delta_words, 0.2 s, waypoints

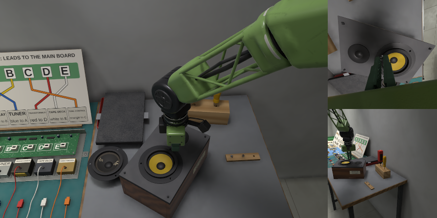R 20 684 485, 1 100 0, -1 0 -100, 8. Base. Camera 840, -2 72 69, 100 2 0

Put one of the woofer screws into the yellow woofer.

R left 53 near 13 tipaway 0 close 8 B500500500
